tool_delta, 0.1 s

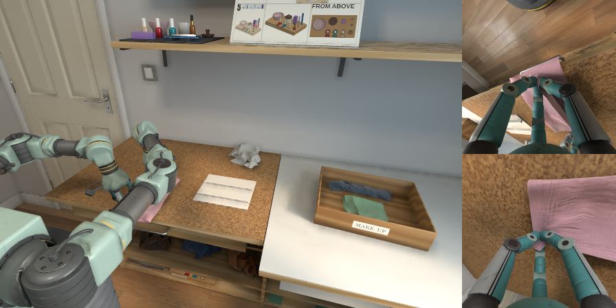R -318 624 965, 4 96 26, -70 22 -68, 0, tips 0 -6 149, 6 3 148, -8 7 149. L -381 623 747, 25 97 -6, -93 26 25, 0, tips 0 7 148, 7 -5 148, -6 -5 149. Base. Camera 666, 0 47 88, 100 -1 0

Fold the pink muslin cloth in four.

R493504506499498501508t500516491i483490489m519487488 L501509503496500500506t500484491i483511488m518512487 B500500500
